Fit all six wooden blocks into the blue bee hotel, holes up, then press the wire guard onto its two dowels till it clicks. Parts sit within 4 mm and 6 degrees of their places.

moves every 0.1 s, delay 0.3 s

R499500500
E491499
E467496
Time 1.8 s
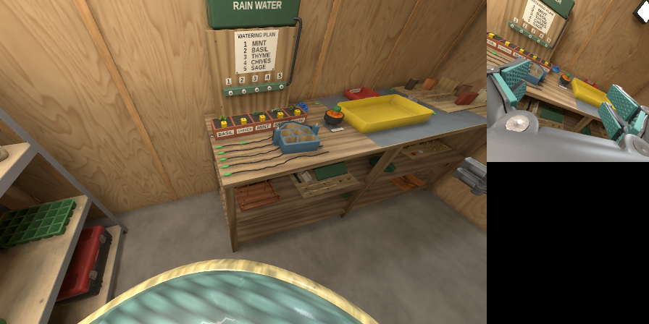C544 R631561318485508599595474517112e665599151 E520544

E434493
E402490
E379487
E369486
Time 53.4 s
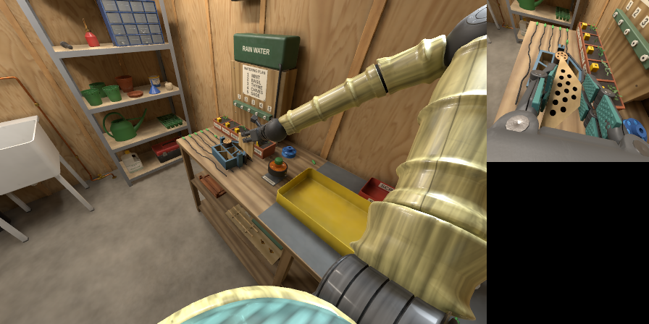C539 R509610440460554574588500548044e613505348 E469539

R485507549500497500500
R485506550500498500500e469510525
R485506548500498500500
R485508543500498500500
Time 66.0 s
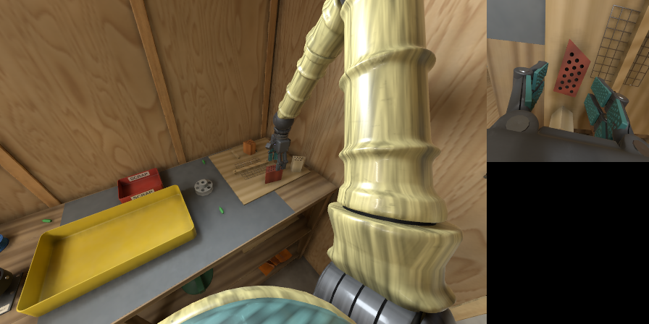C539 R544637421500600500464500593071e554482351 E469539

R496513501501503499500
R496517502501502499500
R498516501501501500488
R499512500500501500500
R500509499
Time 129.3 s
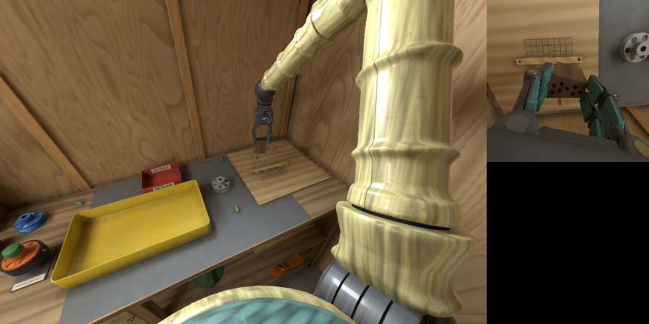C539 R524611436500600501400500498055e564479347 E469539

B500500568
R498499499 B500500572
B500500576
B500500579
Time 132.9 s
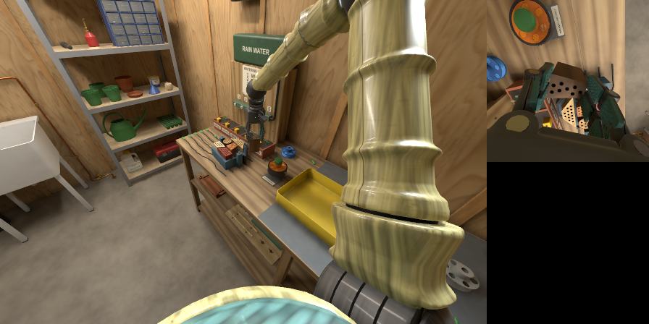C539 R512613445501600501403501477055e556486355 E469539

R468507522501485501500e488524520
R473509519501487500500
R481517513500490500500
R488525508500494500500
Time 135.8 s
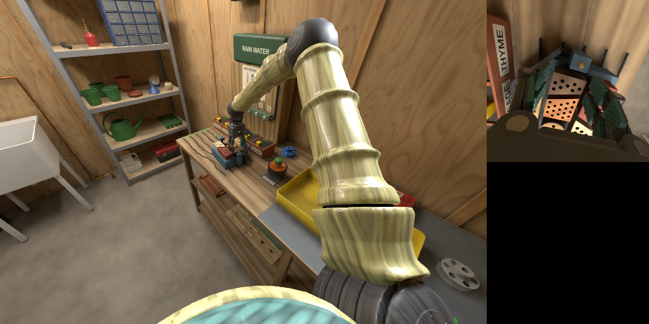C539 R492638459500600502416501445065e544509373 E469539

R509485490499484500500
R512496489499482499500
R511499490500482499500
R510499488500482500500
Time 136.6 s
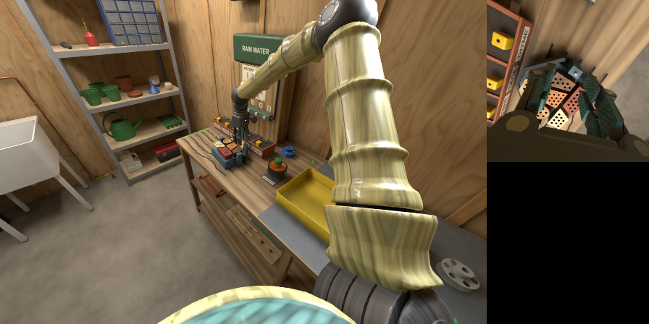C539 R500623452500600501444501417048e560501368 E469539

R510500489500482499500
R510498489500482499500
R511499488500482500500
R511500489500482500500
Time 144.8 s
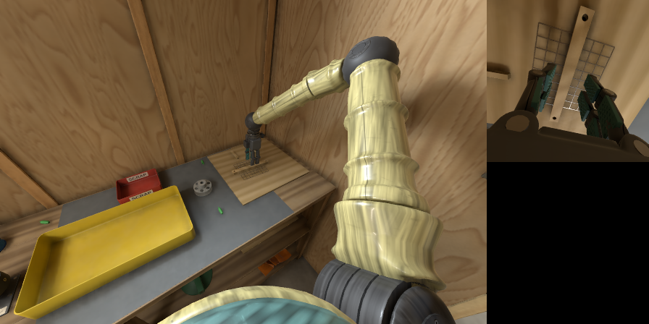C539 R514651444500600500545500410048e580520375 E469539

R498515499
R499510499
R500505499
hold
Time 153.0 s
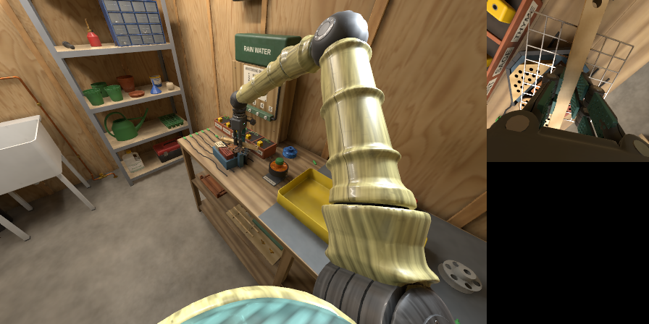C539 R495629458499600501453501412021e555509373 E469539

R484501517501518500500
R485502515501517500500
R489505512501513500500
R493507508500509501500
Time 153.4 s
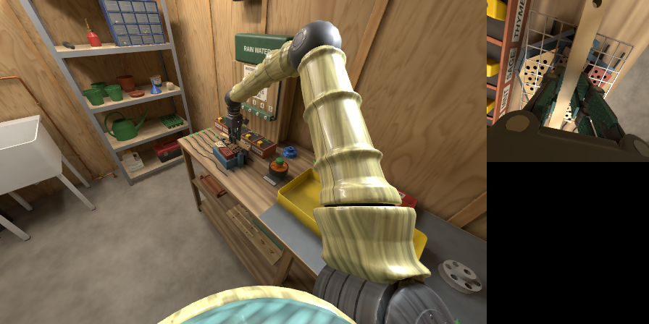C539 R487630467499600501428500431021e541514376 E469539

R497505504
R500501501501501500500
hold
hold
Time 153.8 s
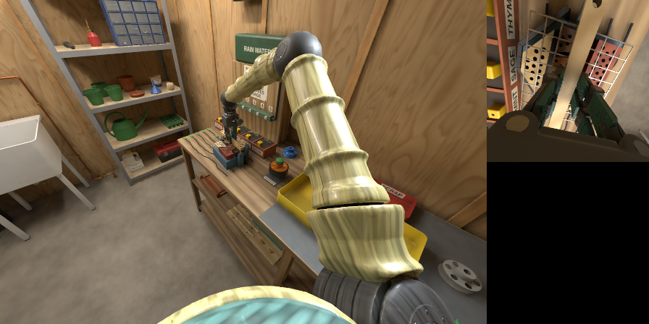C539 R483633472499600502416500445021e536519378 E469539

R499499499500500500500
hold
R499500500
R498499500
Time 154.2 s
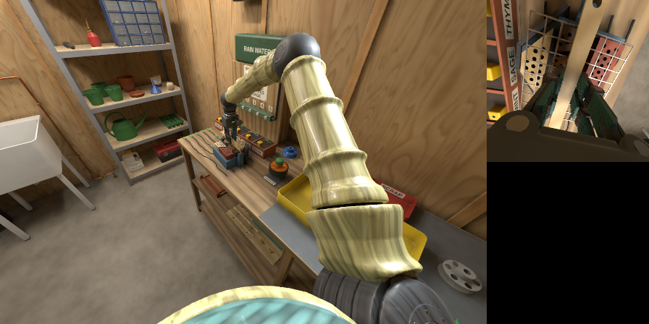C539 R483633472499600503416501445021e535518378 E469539

hold
hold
hold
R501504498
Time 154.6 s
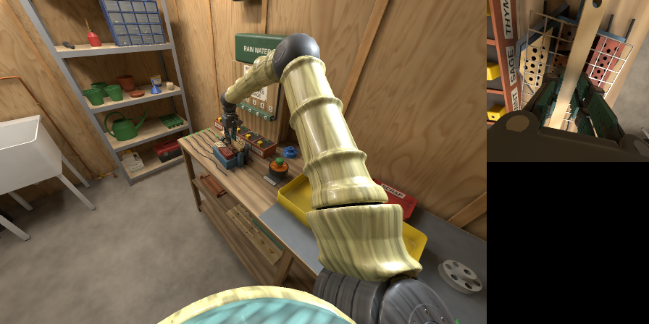C539 R482633472499600502416501445021e535518378 E469539

R502508498501500500500
R501509498
R500507499
R500508499
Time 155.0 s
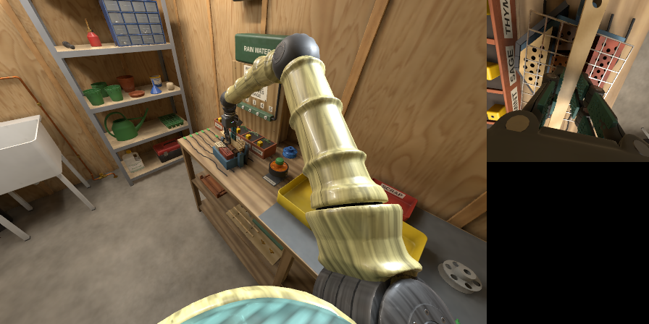C539 R483635472499600503416501445021e535519378 E469539

R500508499
R499508499
R499507499
R500510500
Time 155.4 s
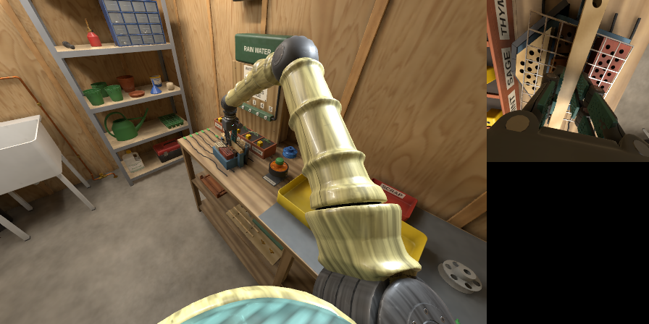C539 R483638472499600503416501445021e535520379 E469539

R500513500
hold
hold
R499509499
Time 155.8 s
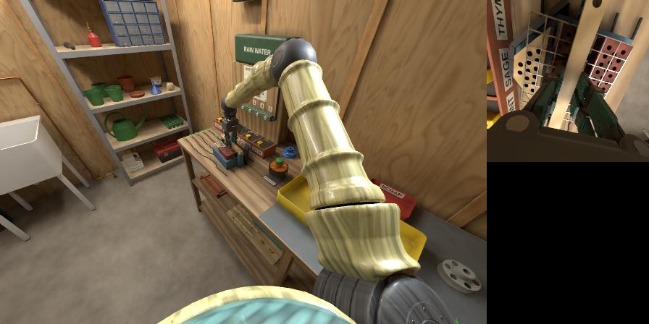C539 R483639472499600503416501445021e534521380 E469539

R499505499
R499501499
R499498499
R499497499
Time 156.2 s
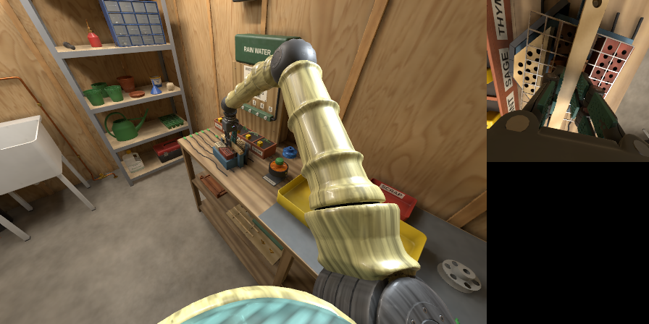C539 R483639472499600503416501445021e534521380 E469539

hold
hold
R499499499500500500527e503502501
R499498499
R500491499
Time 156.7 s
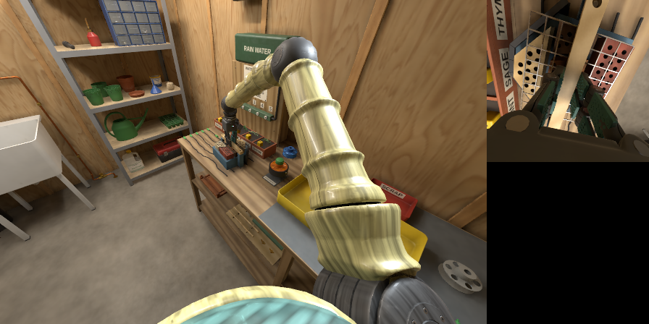C539 R483639472499600503416501445021e534520379 E469539

R500481500
R500470499
R500462499
R499458499
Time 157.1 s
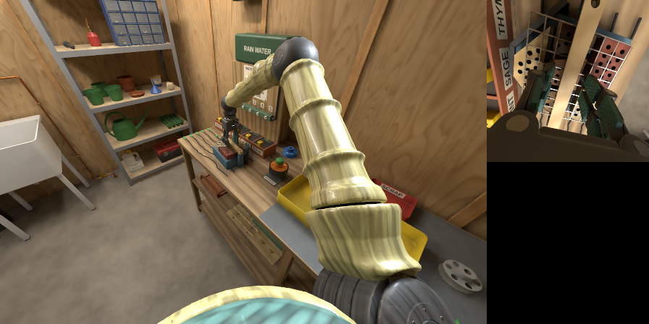C539 R483636472499600503416501445049e536519378 E469539

R500460499
R500467500
R499476500
R499487500
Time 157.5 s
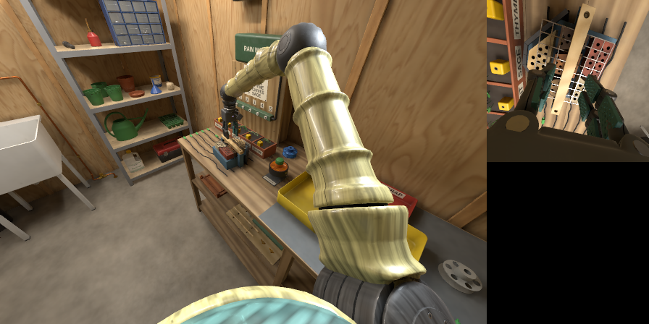C539 R483622472499600503416501445049e537512375 E469539

hold
hold
hold
hold
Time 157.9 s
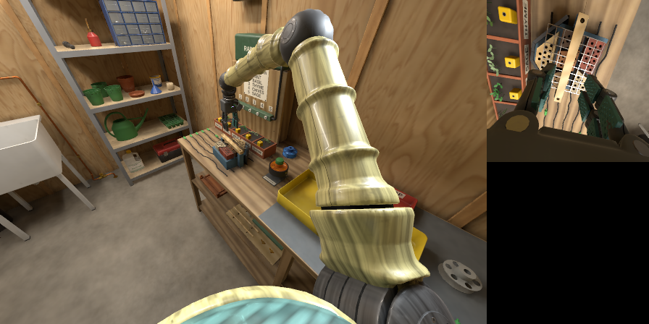C539 R483611472499600503416501445049e538508372 E469539

hold
hold
hold
hold
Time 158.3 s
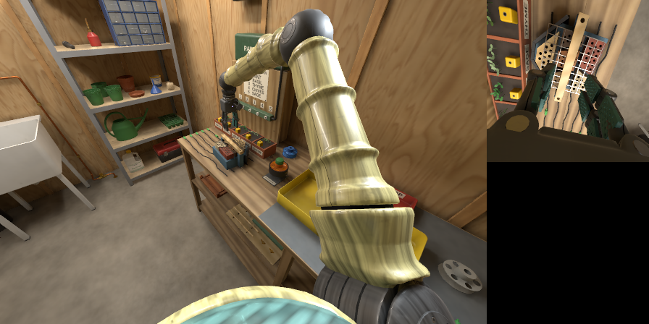C539 R483611472499600503416501445049e537508372 E469539

hold
hold
hold
hold
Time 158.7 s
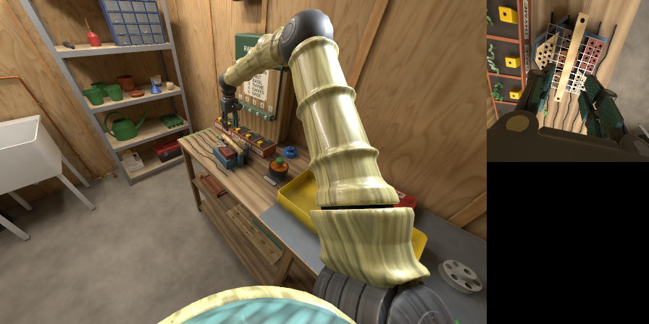C539 R483611472499600503416501445049e537508372 E469539

done
